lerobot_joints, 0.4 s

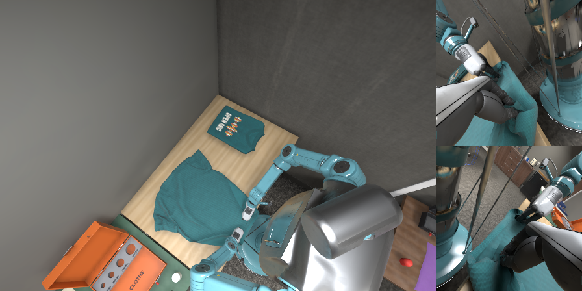R joints 42 22 -106 82 49 -26 -14, 246 -21 24, 0 -9 -100, 0 100 -9, 0, tips 13 36 125, 21 46 124, 5 51 125. L joints 65 22 -147 91 145 13 -84, 235 120 26, -1 9 -100, -7 99 9, 0, tips 15 -40 124, 22 -51 126, 4 -46 125. Torso joints 501. Base. Camera 279 205 1385, 25 -34 -91, -83 -55 -2
{"right_j1.pos": 42.0, "right_j2.pos": 21.6, "right_j3.pos": -105.7, "right_j4.pos": 82.0, "right_j5.pos": 49.2, "right_j6.pos": -26.0, "right_j7.pos": -13.9, "right_grip.pos": 0, "right_thumb_x.pos": 13.0, "right_thumb_y.pos": 35.6, "right_thumb_z.pos": 124.7, "right_index_x.pos": 21.1, "right_index_y.pos": 46.4, "right_index_z.pos": 124.3, "right_middle_x.pos": 5.3, "right_middle_y.pos": 51.0, "right_middle_z.pos": 125.3, "left_j1.pos": 65.5, "left_j2.pos": 22.0, "left_j3.pos": -147.1, "left_j4.pos": 90.9, "left_j5.pos": 144.9, "left_j6.pos": 13.4, "left_j7.pos": -83.6, "left_grip.pos": 0, "left_thumb_x.pos": 14.9, "left_thumb_y.pos": -40.4, "left_thumb_z.pos": 124.5, "left_index_x.pos": 21.8, "left_index_y.pos": -51.5, "left_index_z.pos": 126.0, "left_middle_x.pos": 4.0, "left_middle_y.pos": -45.5, "left_middle_z.pos": 124.8, "t1.pos": 500.5, "forward.pos": 0.0, "left.pos": 0.0, "turn_left.pos": 0.0}

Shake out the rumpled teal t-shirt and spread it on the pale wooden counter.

{"right_j1.pos": 39.1, "right_j2.pos": 23.2, "right_j3.pos": -104.2, "right_j4.pos": 84.9, "right_j5.pos": 43.5, "right_j6.pos": -27.4, "right_j7.pos": -10.9, "right_grip.pos": 0, "right_thumb_x.pos": 20.9, "right_thumb_y.pos": 78.5, "right_thumb_z.pos": 100.2, "right_index_x.pos": 17.7, "right_index_y.pos": 20.6, "right_index_z.pos": 108.8, "right_middle_x.pos": 4.9, "right_middle_y.pos": 36.6, "right_middle_z.pos": 117.1, "left_j1.pos": 64.4, "left_j2.pos": 22.5, "left_j3.pos": -146.6, "left_j4.pos": 92.1, "left_j5.pos": 148.6, "left_j6.pos": 14.8, "left_j7.pos": -88.4, "left_grip.pos": 0, "left_thumb_x.pos": 21.4, "left_thumb_y.pos": -81.6, "left_thumb_z.pos": 99.4, "left_index_x.pos": 17.9, "left_index_y.pos": -21.8, "left_index_z.pos": 109.2, "left_middle_x.pos": 5.5, "left_middle_y.pos": -33.3, "left_middle_z.pos": 116.6, "t1.pos": 500.1, "forward.pos": -0.1, "left.pos": 0.1, "turn_left.pos": 0.0}
